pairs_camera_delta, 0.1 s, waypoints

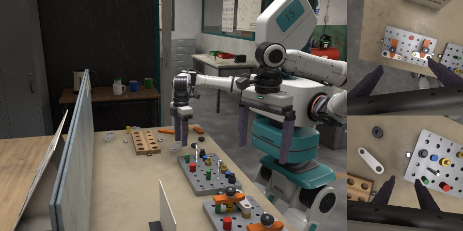R 33 113 1391, 1 96 29, 41 27 -87, 56. L 242 94 860, 0 95 30, -59 -24 77, 128. Base. Camera 1476, 0 -95 -30

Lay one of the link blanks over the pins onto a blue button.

R: position x=-27 y=+6 z=+96 rotation rx=+0.0 ry=-40.2 rz=-12.4 | L: position x=+0 y=+0 z=+1 rotation rx=-0.1 ry=+0.0 rz=+0.0 | base forward=+0 left=+0 turn_left=+0.0
